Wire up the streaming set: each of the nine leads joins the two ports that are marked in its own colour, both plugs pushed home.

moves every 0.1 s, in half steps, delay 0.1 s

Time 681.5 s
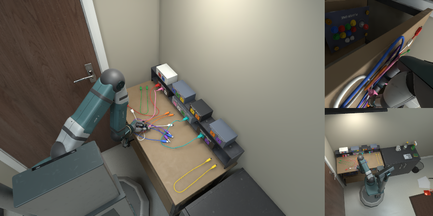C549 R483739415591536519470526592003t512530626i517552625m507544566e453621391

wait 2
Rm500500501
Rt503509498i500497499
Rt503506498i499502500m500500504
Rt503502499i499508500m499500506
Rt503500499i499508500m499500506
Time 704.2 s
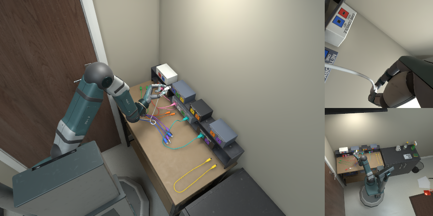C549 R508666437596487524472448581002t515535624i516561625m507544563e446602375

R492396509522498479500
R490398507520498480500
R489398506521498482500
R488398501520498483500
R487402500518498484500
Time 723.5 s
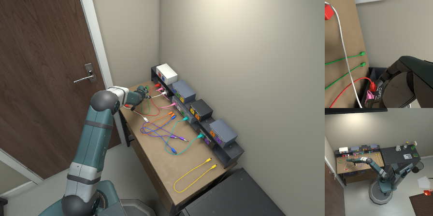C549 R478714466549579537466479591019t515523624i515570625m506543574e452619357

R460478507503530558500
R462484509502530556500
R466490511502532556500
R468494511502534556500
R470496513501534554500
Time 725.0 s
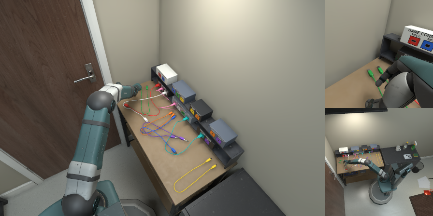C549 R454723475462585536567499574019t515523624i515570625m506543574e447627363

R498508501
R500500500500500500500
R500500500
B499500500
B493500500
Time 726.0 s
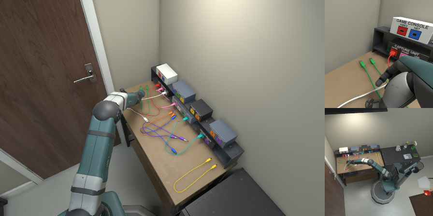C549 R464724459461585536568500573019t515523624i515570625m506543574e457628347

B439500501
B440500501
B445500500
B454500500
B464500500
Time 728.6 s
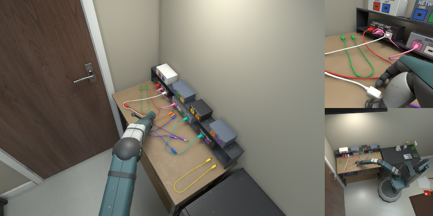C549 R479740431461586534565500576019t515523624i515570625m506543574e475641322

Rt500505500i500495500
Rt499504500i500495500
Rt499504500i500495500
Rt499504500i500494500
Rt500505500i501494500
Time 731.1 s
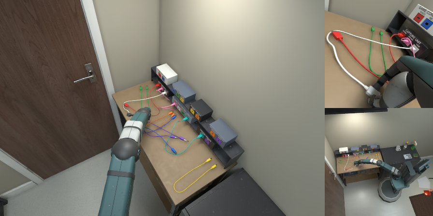C549 R476740431489599503522499598006t515531624i516559626m506544567e472646324

R480504500497460472500i500495498m500500499
R482504499500460473500m500500499
R480504497501460472500
R480504497504460472500
R482506499504462472500
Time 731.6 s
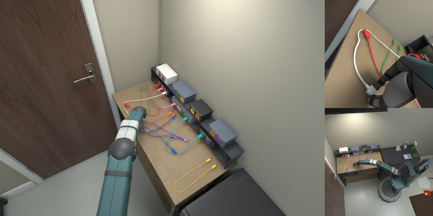C549 R472740431515599503484499599006t515531624i516559625m506544567e469645324

R484506499507462472500
R484506499510462470500
R487506500513464470500
R488508501517466470500
R491508504520468470500
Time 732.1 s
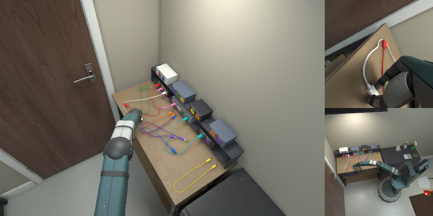C549 R469740431537590521451500587006t515530624i516559625m506544567e466642323

R494508505522470469500
R494508505524472469500
R492508506526474468500
R492508506525474466500
R493508508524476465500
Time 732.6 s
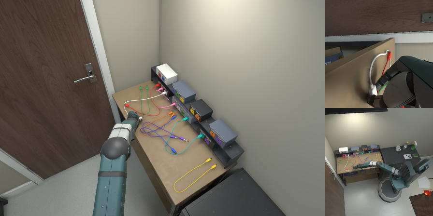C549 R468740434551569551429501570006t515530624i516558625m506544567e464643323

R493506508517476462500t501505499i500497499
R496504508510476460500
R496502508509476458500
R496502508508478461500t501504499m500500501
R498500504505486476500
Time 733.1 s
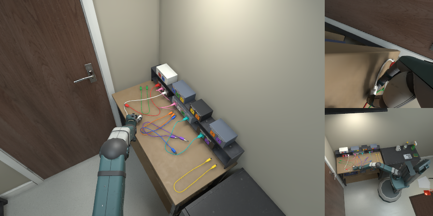C549 R467740437557541571418521554006t516530624i516559625m506544567e463646324

R498500501501496492500
R500500500
hold
Rt500506499i500495499
Rt500510498i501492498m500500499
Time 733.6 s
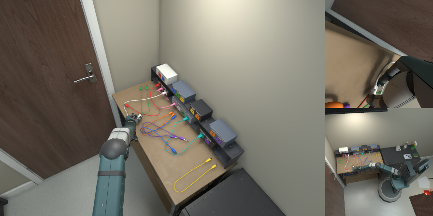C549 R466740437557536574418526551006t517530624i516559625m506544568e463647324

Rt501512497i502489497m500500497
Rt501512496i502488496
Rm500500497
Rm500501498
Rt501512497m500501498
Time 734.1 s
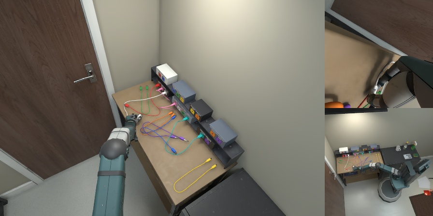C549 R467740437557536574418526551005t516532624i516558625m507544564e463647324

hold
hold
R500498500
R503484500
R506466501501502502500
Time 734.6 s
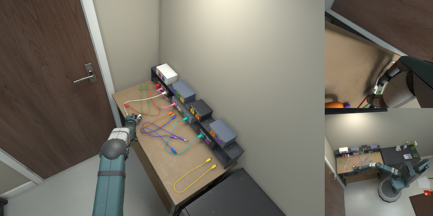C549 R467740437557536574418526551005t516532624i516558625m507545563e463646324

R512452503502504503500
R524444505502506506500
R539442508504512512500
R553444511506516515500
R557456510506516515500
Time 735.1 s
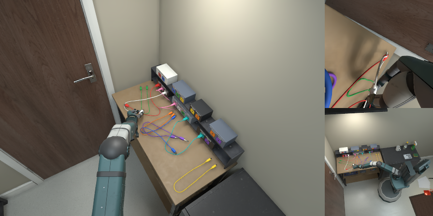C549 R475725439560539570421518558005t516532624i516558625m507545563e466637321

R558468511506516515500
R553484510506514515500
R547494510505514514500
R528500504503508508500
R511500502
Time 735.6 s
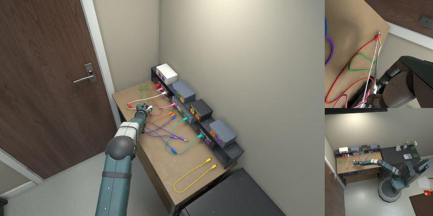C549 R487721441563543564427506568005t516532624i516558625m507545563e472637321

hold
hold
B499500500
B491500500
B479500500
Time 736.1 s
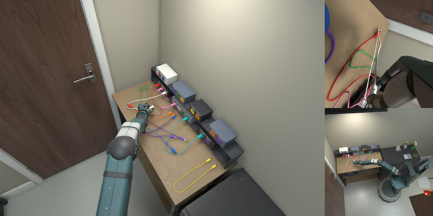C549 R488721441563543564427505568005t516532624i516558625m507545563e473637320

B471500500
B475500501
B488500501
hold
hold
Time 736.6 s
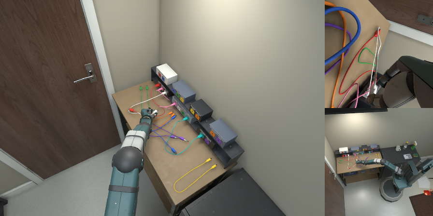C549 R493720432563543565427505568005t516532624i516558625m507545563e477637312

hold
hold
hold
R504502502
R528504501506502495500
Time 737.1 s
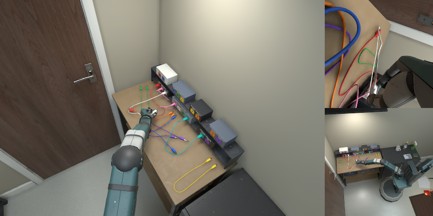C549 R493721432563543565427505568005t516532624i516558625m507545563e477637312

R554510502513504490500
R572516509514506489500
R579520516514508489500
R577518523513508490500
R570518523507508492500t500515495i502486495
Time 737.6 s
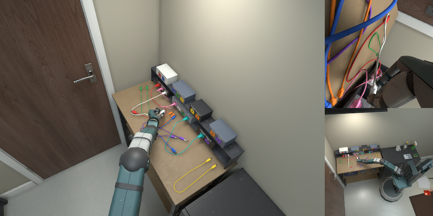C549 R512724436570529565432503573005t516532624i516558625m507545563e485648315

R558516524504506495500t501517494i503483494
R546512521503506498500t501520493i503481493
R536510518t501517495i503483494
R528506514502504499500t501511497i502488496m500500499
R514504509
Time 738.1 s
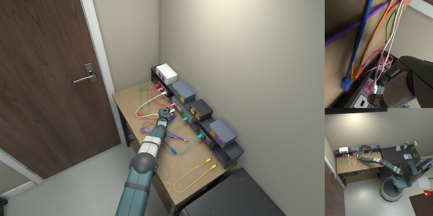C549 R523727441574526562435503576005t516532624i516558626m507545563e489660316

hold
hold
hold
hold
hold
R502498503496502505500
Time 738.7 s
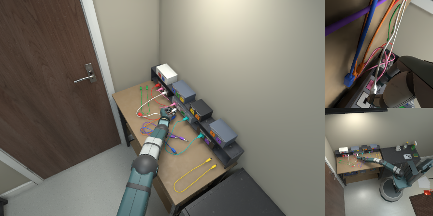C549 R524728442574526562435503576005t516532624i516559626m507545562e490661316

R505498504491504512500
R506498505491504514500
R505498506491504514500
R505498506491504514500
R506498505491506514500
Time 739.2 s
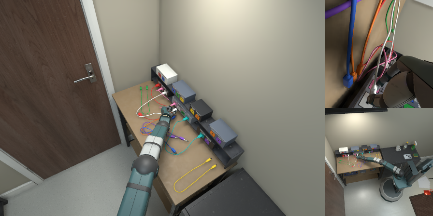C549 R526728443572540556438502578005t516532624i516559626m507545562e490662316

R505498504491506514500
R505498504490504513500
R505500504493504508500
R506500505
R506500505
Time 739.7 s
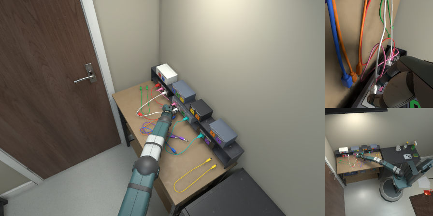C549 R527728444570550551441502581005t516532624i516559626m507545562e491665316

R505498504
R505500504
R505498504
R505498504t501515496i503486495
R508498504t501517494i503483493
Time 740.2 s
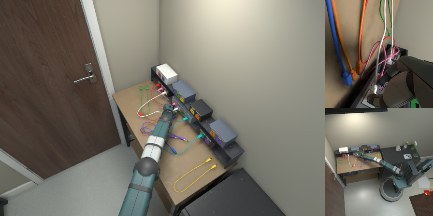C549 R528728445571550551441502581005t517532624i516558626m507545562e491667316

Rt501520493i503481492
R504500502t500522492i503479491
Rt501524491i505477490
Rt501525490i505475489
Rt501526489i505474488
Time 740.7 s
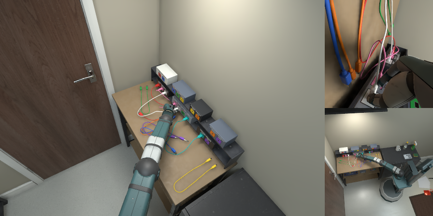C549 R529727445571550551441502581004t517532624i516558625m507545562e491668316

R505502504t501527489
Ri505473487
R508500504
R510500503
R510502503500500500500
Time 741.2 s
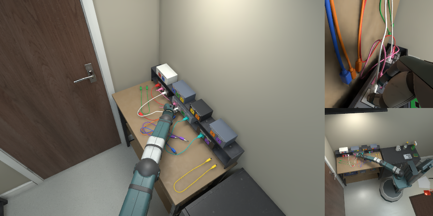C549 R529727445571550550441502581004t517533624i517558625m507545562e492669316

hold
R510502503
R511500504
R511500504
R511502504
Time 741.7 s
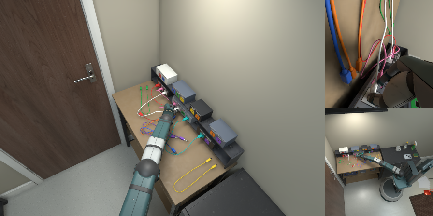C549 R529727445571550550441502581004t518533624i517558625m507545562e492670316

R512502506502502499500
R514502505
hold
hold
hold
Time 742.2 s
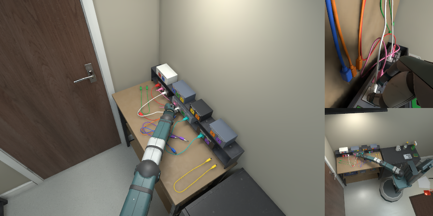C549 R530727446571550550442502581004t518533624i517558625m507545562e492672316

R503502500500500500500
R502502499t500520493i503479491
R502500499t500507498i501492498
R502500499t500499500i499501500
R500500497t501497500i499503500
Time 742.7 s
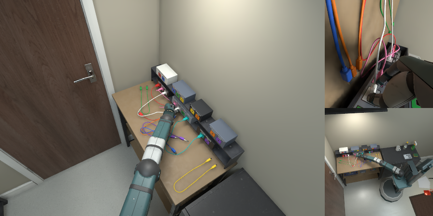C549 R530727446571550550442502581006t517532624i517561626m507545562e492670316

R499498498t500495500i499504500
R492492496t499492500i499508499m500499505
R486486491500498500500t498495500i499508499m500499506
R475476484500498500500i499505499m500500506
R468466477500496500500m500500506
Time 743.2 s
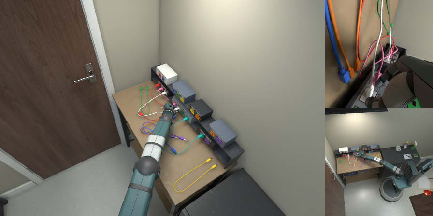C549 R527725444570549551441502580016t516525624i516569625m507544568e491660316

R459456468500498503500t499499500m500500506
R456450458497500510500m500499504
R463438440494506522500m500500502
R473432428491516534500m500500501
R494438425489526546500
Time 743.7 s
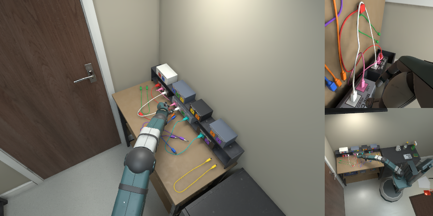C549 R517710430564561547444495583017t515524624i515569625m507544573e487631308

R513450428487534552500
R527466432485540554500
R538478437487544552500
R544490442487546550500
R548498447487546547500
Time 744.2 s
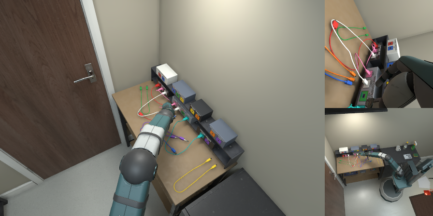C549 R523703411539590519483487598017t515524624i515569625m507544574e490616298

R550510453489546543500
R549522456490544537500
R544536462492540533500
R539546469493536528500
R532552476494528519500
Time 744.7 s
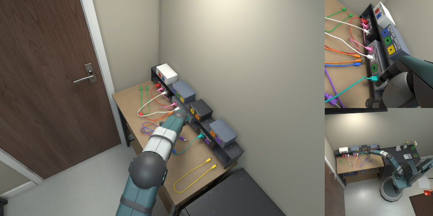C549 R533711399510600501525497597017t515524624i515569625m507544574e497617297

R522554483497518512500
R513548490499510506500
R506538495500504503500
R502522499
hold
